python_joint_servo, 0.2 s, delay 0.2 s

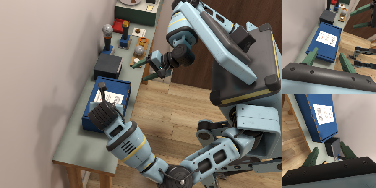R joints 154 11 -94 114 -116 92 13, 531 23 165, 77 1 -64, 64 0 77, 70. L joints 120 48 -50 79 -67 92 -47, 611 256 190, 11 -70 -70, -99 -13 -3, 70. Torso joints 217. Base. Camera 426 944 1093, 7 -65 -76, -98 -19 7
right.servo_j([2.680, 0.188, -1.637, 1.987, -2.026, 1.598, 0.231])
right.gripper.move(0.070)
left.servo_j([2.101, 0.845, -0.870, 1.375, -1.173, 1.614, -0.825])
left.gripper.move(0.070)
torso.move(0.217)
base.move(0.000, 0.000, 0.000)

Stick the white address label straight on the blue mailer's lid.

right.servo_j([2.676, 0.220, -1.610, 1.999, -2.019, 1.618, 0.202])
left.servo_j([2.117, 0.849, -0.867, 1.344, -1.168, 1.643, -0.843])
